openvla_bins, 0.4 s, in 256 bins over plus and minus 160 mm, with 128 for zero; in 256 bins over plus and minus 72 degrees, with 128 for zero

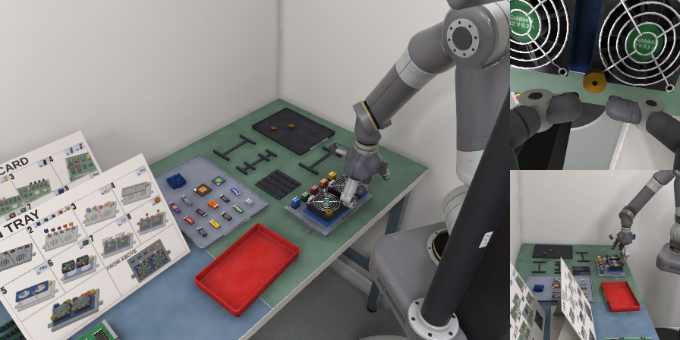R 294 80 1186, 2 78 63, 63 -50 59, 20, tips 0 -24 158, 30 124 157, 0 19 159, -30 125 157. Base. Camera 885, -3 -78 -63

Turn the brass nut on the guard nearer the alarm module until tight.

118 112 148 128 128 128 36 128 128 128 128 128 128 128 129 130 128 128 128 128 128 128
